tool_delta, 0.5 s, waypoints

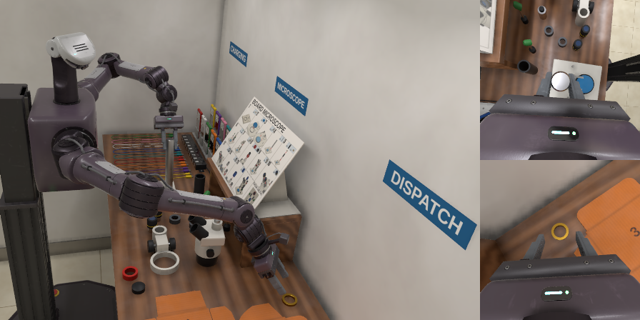R 229 873 944, 60 79 -12, -21 1 -98, 63. L -197 711 1467, 17 86 -48, -94 0 -33, 31. Base. Camera 942, 5 45 89, 99 -11 0

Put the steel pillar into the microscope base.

R500500500500500500500 L500498502500499500484 B500500500
